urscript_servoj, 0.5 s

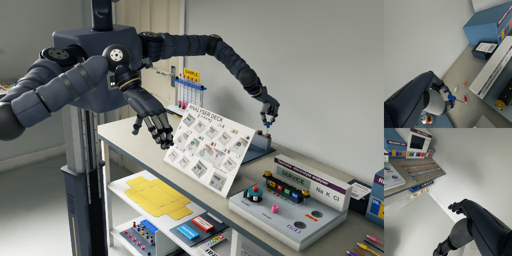R joints 68 61 -46 126 64 -96 53, 487 -256 459, 0 0 -100, 100 0 0, 96, tips 15 -12 123, 21 106 124, 4 106 125, -13 107 122, -28 104 102. L joints 79 74 -93 108 44 -80 97, 514 455 284, 1 0 -100, -58 -82 -1, 2, tips 15 -34 124, 16 -57 125, 7 -45 63, -10 -42 56, -22 -41 51. Torso joints 918. Base. Camera 1116 -1002 894, -52 76 -39, 82 57 3
servoj([1.1836, 1.0671, -0.7979, 2.1973, 1.1105, -1.6688, 0.9231]) # right
rq_move(0) # right
set_thumb([0.015, -0.012, 0.123]) # right
set_index([0.021, 0.106, 0.124]) # right
set_middle([0.004, 0.106, 0.125]) # right
set_ring([-0.013, 0.107, 0.122]) # right
set_little([-0.028, 0.104, 0.102]) # right
servoj([1.3741, 1.2843, -1.6210, 1.8815, 0.7755, -1.3946, 1.7014]) # left
rq_move(249) # left
set_thumb([0.015, -0.034, 0.124]) # left
set_index([0.016, -0.057, 0.125]) # left
set_middle([0.007, -0.045, 0.063]) # left
set_ring([-0.010, -0.042, 0.056]) # left
set_little([-0.022, -0.041, 0.051]) # left
set_torso([0.918])
set_base([0.000, 0.000, 0.0000])

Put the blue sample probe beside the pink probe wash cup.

servoj([1.1814, 1.0683, -0.7982, 2.1985, 1.1096, -1.6666, 0.9237]) # right
servoj([1.3613, 1.0033, -1.6721, 1.7260, 0.7354, -1.1597, 1.4841]) # left
rq_move(255) # left
set_thumb([0.016, -0.047, 0.120]) # left
set_index([0.018, -0.044, 0.120]) # left
set_ring([-0.011, -0.043, 0.056]) # left
set_little([-0.021, -0.041, 0.051]) # left
set_torso([0.919])
set_base([0.000, 0.000, -0.0005])
